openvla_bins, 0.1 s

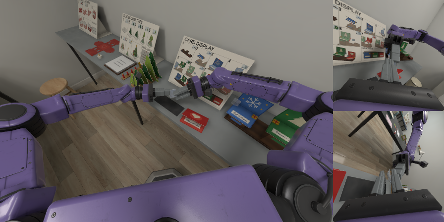R 51 -78 554, -91 35 22, -40 -62 -67, 19. L 5 -96 559, 100 -5 8, 9 68 -73, 0. Base. Camera 575, 0 -56 -83

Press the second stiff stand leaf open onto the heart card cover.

135 125 126 128 128 128 52 128 128 128 128 128 128 1 128 128 128
